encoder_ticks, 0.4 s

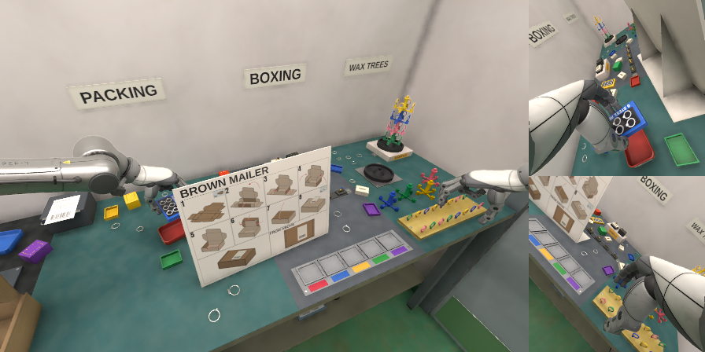R joints 53 80 -53 93 107 -52 -28, 667 -440 990, 2 1 -100, 69 72 2, 75, tips 11 5 134, 25 97 136, 7 97 135, -11 43 71. L joints 65 88 -80 119 84 -31 6, 596 355 962, 2 -1 -100, -75 66 -2, 51, tips 13 -16 134, 26 -83 135, 7 -83 135, -11 -47 60. Torso joints 734. Base. Head 9 37. Camera 141 14 1447, 79 12 -60, 15 -99 0
2652,2958,1449,3102,3262,1459,1724,75,11,5,134,25,97,136,7,97,135,-11,43,71,2784,3054,1137,3399,3005,1696,2117,51,13,-16,134,26,-83,135,7,-83,135,-11,-47,60,734,0,0,2048,2145,2468

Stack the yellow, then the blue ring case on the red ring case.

2652,2957,1449,3100,3263,1459,1723,75,11,6,134,25,96,135,7,96,135,-11,43,71,2784,3053,1137,3399,3004,1695,2118,36,12,-31,132,25,-77,134,7,-75,133,-11,-47,60,734,2,-52,2154,2144,2468
